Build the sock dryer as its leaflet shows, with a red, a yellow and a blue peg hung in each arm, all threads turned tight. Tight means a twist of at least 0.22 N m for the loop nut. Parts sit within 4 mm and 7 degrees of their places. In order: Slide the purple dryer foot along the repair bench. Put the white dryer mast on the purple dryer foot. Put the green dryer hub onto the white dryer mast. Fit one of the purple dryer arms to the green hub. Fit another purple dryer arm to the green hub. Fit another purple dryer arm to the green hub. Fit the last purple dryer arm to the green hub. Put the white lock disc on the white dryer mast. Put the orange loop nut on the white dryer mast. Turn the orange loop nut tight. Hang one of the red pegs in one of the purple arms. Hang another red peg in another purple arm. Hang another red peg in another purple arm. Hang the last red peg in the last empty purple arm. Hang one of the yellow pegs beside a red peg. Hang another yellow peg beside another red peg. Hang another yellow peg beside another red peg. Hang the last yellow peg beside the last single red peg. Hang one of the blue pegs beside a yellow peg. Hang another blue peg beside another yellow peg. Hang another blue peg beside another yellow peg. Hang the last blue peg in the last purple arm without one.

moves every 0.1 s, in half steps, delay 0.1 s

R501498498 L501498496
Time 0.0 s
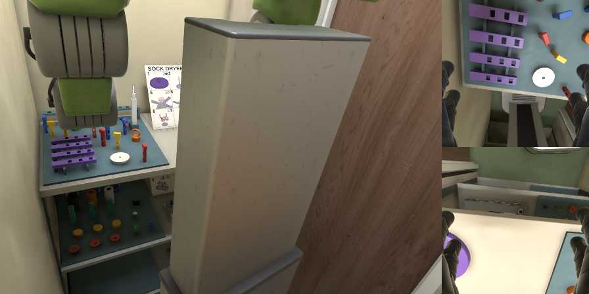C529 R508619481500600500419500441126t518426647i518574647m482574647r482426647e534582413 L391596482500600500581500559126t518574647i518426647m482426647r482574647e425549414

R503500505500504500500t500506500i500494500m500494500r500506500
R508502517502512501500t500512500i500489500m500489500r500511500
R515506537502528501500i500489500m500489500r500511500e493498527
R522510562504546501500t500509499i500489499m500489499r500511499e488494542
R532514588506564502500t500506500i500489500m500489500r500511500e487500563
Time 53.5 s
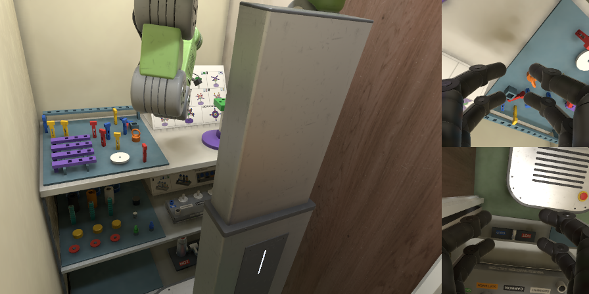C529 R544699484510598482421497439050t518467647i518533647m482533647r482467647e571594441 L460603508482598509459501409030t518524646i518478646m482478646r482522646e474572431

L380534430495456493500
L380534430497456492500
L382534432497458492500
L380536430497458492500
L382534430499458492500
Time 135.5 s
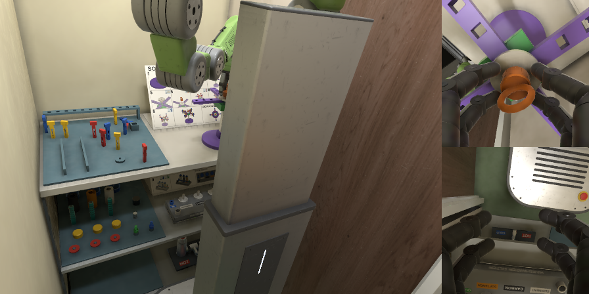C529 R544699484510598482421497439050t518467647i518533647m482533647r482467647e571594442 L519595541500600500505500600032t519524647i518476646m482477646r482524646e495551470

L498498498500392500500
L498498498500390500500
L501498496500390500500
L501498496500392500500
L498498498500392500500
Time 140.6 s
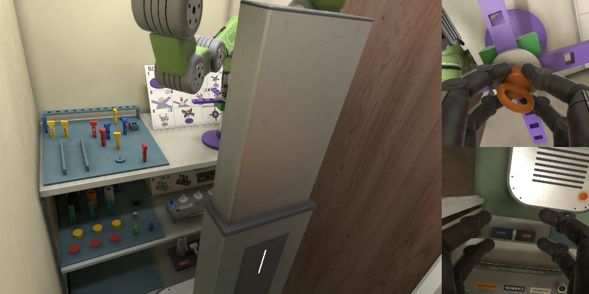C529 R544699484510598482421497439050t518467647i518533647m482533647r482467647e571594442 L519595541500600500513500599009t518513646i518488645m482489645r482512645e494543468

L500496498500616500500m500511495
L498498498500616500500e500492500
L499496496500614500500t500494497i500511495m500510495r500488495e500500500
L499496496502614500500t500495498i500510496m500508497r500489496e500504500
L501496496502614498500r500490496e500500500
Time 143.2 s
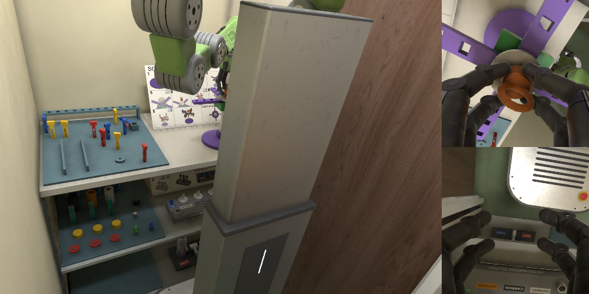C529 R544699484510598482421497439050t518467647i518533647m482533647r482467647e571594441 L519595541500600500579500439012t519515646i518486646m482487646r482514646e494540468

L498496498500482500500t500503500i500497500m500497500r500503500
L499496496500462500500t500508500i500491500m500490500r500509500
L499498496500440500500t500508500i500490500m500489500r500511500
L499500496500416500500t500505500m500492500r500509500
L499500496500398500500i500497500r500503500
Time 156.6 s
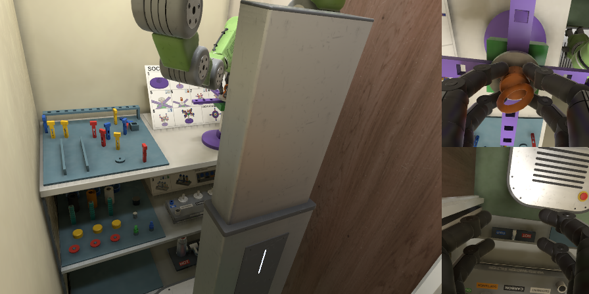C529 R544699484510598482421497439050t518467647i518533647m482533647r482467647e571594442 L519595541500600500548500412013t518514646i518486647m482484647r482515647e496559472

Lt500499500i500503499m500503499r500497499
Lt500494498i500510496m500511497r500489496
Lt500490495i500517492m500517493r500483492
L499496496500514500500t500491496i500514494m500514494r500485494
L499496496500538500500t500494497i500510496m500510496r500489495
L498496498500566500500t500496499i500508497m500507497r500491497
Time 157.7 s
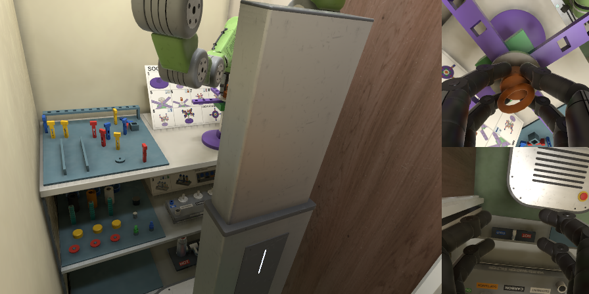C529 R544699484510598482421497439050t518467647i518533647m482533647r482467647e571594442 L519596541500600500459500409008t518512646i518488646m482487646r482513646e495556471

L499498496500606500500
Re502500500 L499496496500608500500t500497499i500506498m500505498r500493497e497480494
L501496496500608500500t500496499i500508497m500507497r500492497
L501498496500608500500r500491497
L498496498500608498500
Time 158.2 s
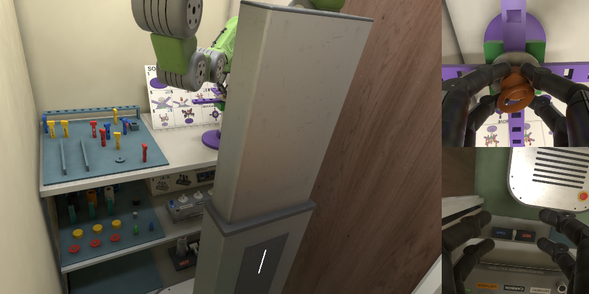C529 R544699484510598482421497439050t518467647i518533647m482533647r482467647e571594442 L519596541500600500404500474008t519512646i518488646m482487646r482513646e495552470

L498496498500608498500i500507498m500506498r500493498
L498498498502606500500t499498499i500505498m500505498r500494498
L501498496502608500500t499499499i500504498m500504499r500495498
L501496496500608500500m500503499r500496498
Re498500500 L499498496500608500500t500499500i500503499m500502499e498474498
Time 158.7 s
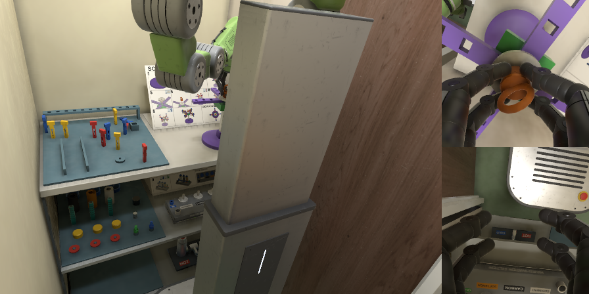C529 R544699484510598482421497439050t518467647i518533647m482533647r482467647e571594442 L519596541500600500431500572009t519512646i518488646m482487646r482513646e495547469

L499498496500608500500t500497499i500505498m500504498r500494497
L499496496502608500500t500496498i500507497m500507497r500491496
L499496496502608500500r500491497
L501496496500608500500
L500496498500608500500t499495499i500509497m500508497r500490497e500488502
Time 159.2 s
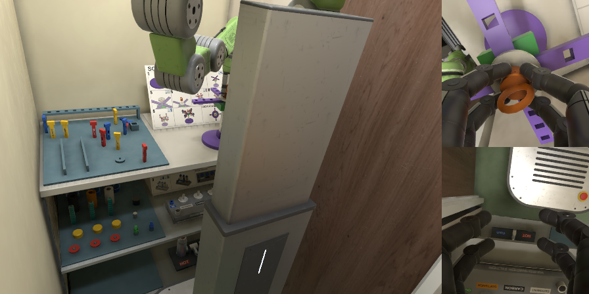C529 R544699484510598482421497439050t518467647i518533647m482533647r482467647e571594442 L519596541500600500522500598008t519512645i518488646m482488646r482513646e494542468

L498496498500608498500t499494498i500511496m500510496r500488495e500498502
L499496496500608498500
L499496496500608500500t500495498i500509496m500509496r500490496e500496500
L501496496502608500500t500497499i500507498m500507498r500492497e502500500
L501496496502608500500t500498499i500506498m500505498r500493498e500500502
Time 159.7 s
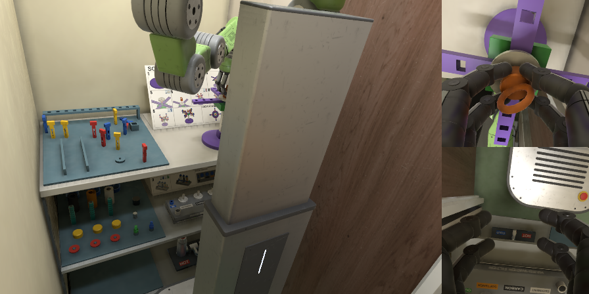C529 R544699484510598482421497439050t518467647i518533647m482533647r482467647e571594441 L519596541500600500593500537007t519511646i518488646m482488645r482512646e494541468

L499496496500608500500i500505498r500494498e500498502
L499498496500608500500t499499499i500504498m500504498r500495498
Re500498500 L498498498500598500500t499499500i500503499m500502499r500496498e500500502
L499498496500582500500
L499496496500556500500t500498499i500505498m500504498r500493497
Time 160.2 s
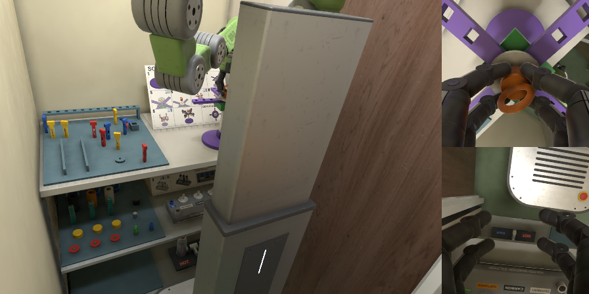C529 R544699484510598482421497439050t518467647i518533647m482533647r482467647e571594441 L519596541500600500585500448009t518512646i518488646m482487646r482513646e494541468

Lt500497499m500505498
L498498498500506500500t500498499r500494498
hold
hold
L499496496500498500500
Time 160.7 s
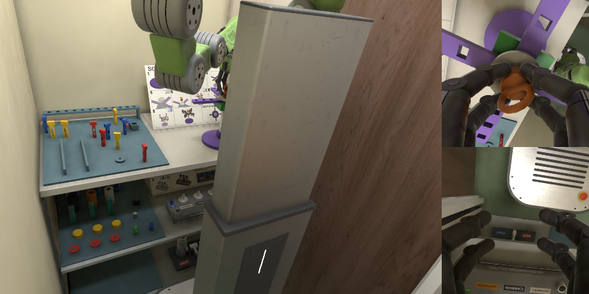C529 R544699484510598482421497439050t518467647i518533647m482533647r482467647e571594441 L519596541500600500574500433008t519512646i518488646m482487646r482513646e494540468

L499496496500496500500t500499499i500502499m500502499r500497499
L501496496500496500500t500501500i500499500m500499500r500501500
L501498496500494500500
L499498496500490500500t500502500i500498500m500498500r500502500
L498498498500482500500t500502500i500497500m500498500r500503500
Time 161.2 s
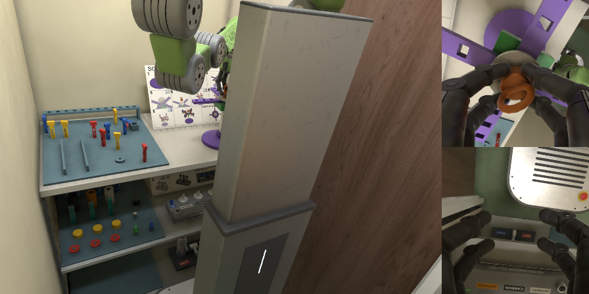C529 R544699484510598482421497439050t518467647i518533647m482533647r482467647e571594441 L519596541500600500578500437011t519513646i518486646m482486646r482514646e494541468

L498498498500462500500t500504500i500496500m500496500r500504500
L498496498500440500500t500509500i500490500m500491500r500510500
L499498496500416500500i500492500r500507500
L501500496500400500500t500506501m500495501
L501500496500392500500i500498501m500498501
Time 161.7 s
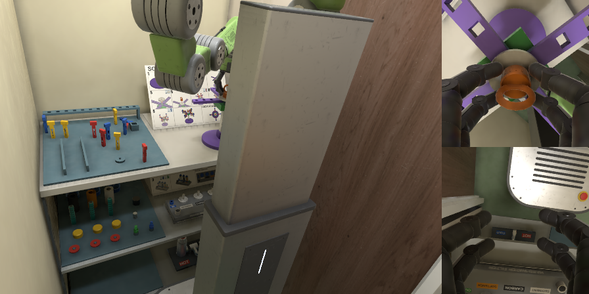C529 R544699484510598482421497439050t518467647i518533647m482533647r482467647e571594441 L519596541500600500600500493030t519523646i518477646m482477646r482523646e494544468

L501498496500390500500
L498498498500388500500
L498498498500388500500
L498498498500388500500
L501498496500390500500
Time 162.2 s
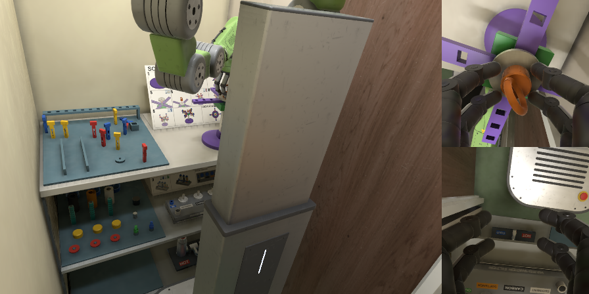C529 R544699484510598482421497439050t518467647i518533647m482533647r482467647e571594441 L519596541501600500559500581031t519524647i518477647m482477647r482523646e495549469

L501498496500390502500
L498498498500390502500
L498498498500388500500
L499500496500388500500
L499498496500390500500
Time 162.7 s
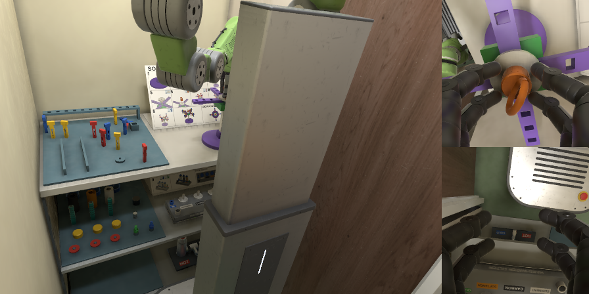C529 R544699484510598482421497439050t518467647i518533647m482533647r482467647e571594441 L519596541500600500463500593031t519524647i518477647m482477647r482523646e495553470

L501498496500390500500
L500498498500388500500
L500500498500388500500
L498500498500390500500
L498498498500388500500e500504502
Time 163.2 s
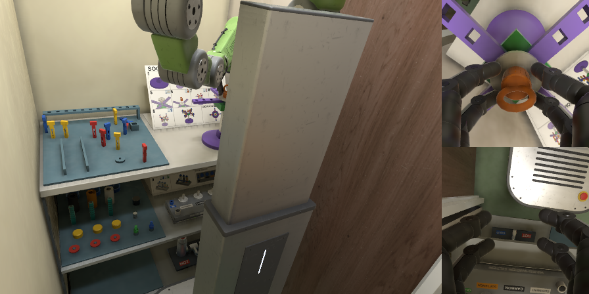C529 R544699484510598482421497439050t518467647i518533647m482533647r482467647e571594441 L519596541500600500402500518031t519524647i518477647m482477647r482523646e496557471

L499498496500388500500
L499498496500392498500e500502502
L499498496500406498500
Re500502502 L498498498500428500500e500494500
L500498498500460500500
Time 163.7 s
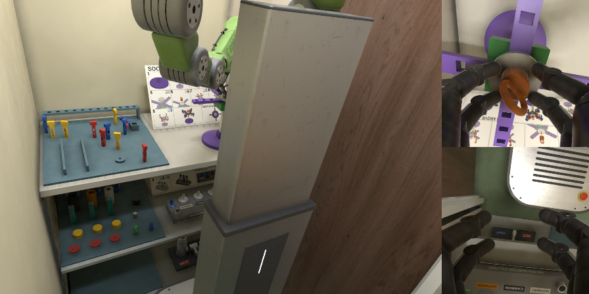C529 R544699484510598482421497439050t518467647i518533647m482533647r482467647e571594442 L519596541500600500424500436031t519524647i518477647m482477647r482523646e495558471

L501498496500486500500
hold
hold
Lt500497500i500503500m500503500r500498501
Lt500491500i500509500m500509500r500492501
Lt500487500i500512500m500512500r500489500
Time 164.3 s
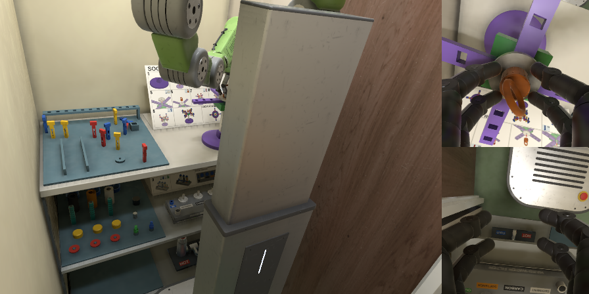C529 R544699484510598482421497439050t518467647i518533647m482533647r482467647e571594442 L519596541500600500428500431028t519522647i518478647m482478647r482523647e495557471

Lt500497499i500504499m500504499r500496499
Lt500490496i500515494m500515494r500485494
Lt500484492i500525488m500525488r500475488
L498498498500502500500i500523489m500524489r500476489
L498496498502522500500t499486494i500523489m500523489r500476489
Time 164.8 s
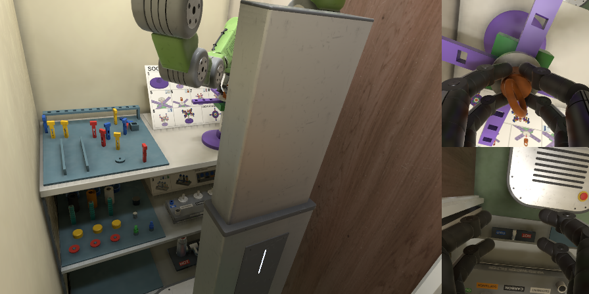C529 R544699484510598482421497439050t518467647i518533647m482533647r482467647e571594442 L519596541500600500427500431004t519510645i518490645m482489645r482513645e495557471

L499496496502544500500t499488494i500520490m500520490r500477489
L499496496500566500500
L498496498500582500500
L498496498500590500500
L498496498500590500500t499486493i500524488m500524488r500474487
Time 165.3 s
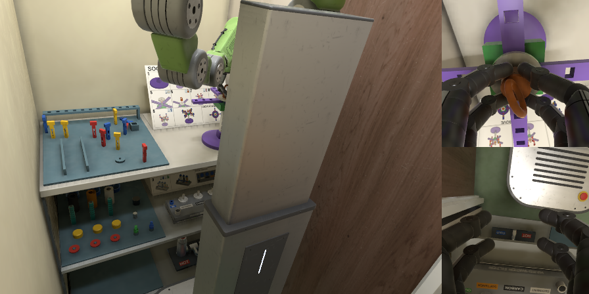C529 R544699484510598482421497439050t518467647i518533647m482533647r482467647e571594442 L519596541500600500401500485004t519509645i518490645m482489645r482513645e495555471

L499498496500590500500t499484492i500526486m500527486r500471485
L501498496502590498500t499482490i500529483m500529483r500468482
L501498496502590498500
L498498498500590500500
L498498498500590500500t499483491
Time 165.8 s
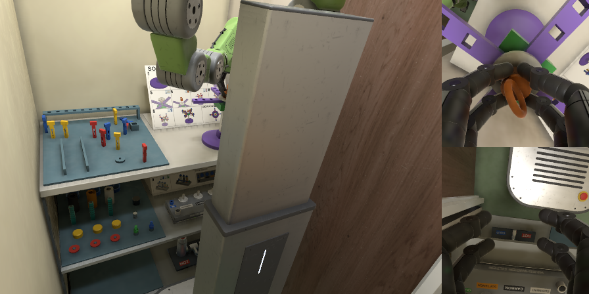C529 R544699484510598482421497439050t518467647i518533647m482533647r482467647e571594442 L519596541500600500422500562003t519509644i518490645m482490645r482513645e495553470

L498498498500590500500
L498498498502590500500
L499498496502590500500
L499498496502590500500t499485493i500526486m500526486r500471485
L501496496500590500500t499489495i500520490m500520489r500477489
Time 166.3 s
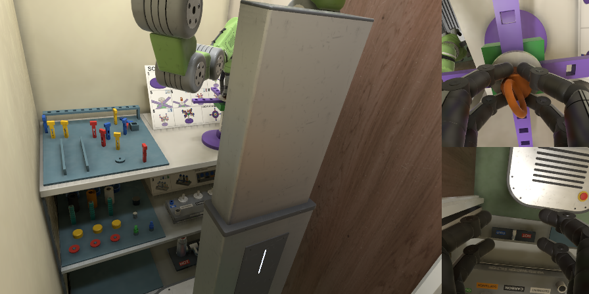C529 R544699484510598482421497439050t518467647i518533647m482533647r482467647e571594442 L519596541500600500491500600003t519509644i518490645m482490645r482513645e495549469

Re502500500 L500496498500590500500m500520490e498476498
L500498498500590500500
L499498496502592498500t499488494i500523488m500522488r500474487
L499496496500588498500t499486493i500526486m500525486r500472485
L498496498500566500500t498484492i500527485m500526485r500472485
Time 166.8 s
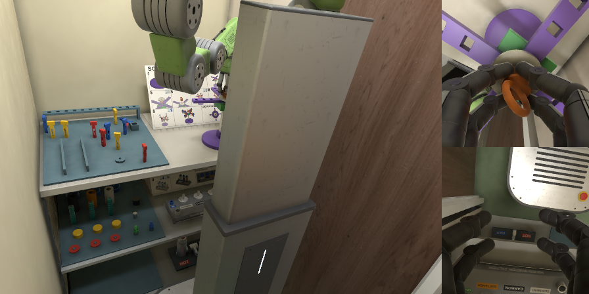C529 R544699484510598482421497439050t518467647i518533647m482533647r482467647e571594442 L519596541500600500566500575000t521506644i518491645m482493644r482511645e494545468

L500496498502544500500t497487493i500525487m500522487r500474487
L500494498502534500500t497489494i500524488m500520488r500476488
L498498498500488500500m500520489
hold
hold
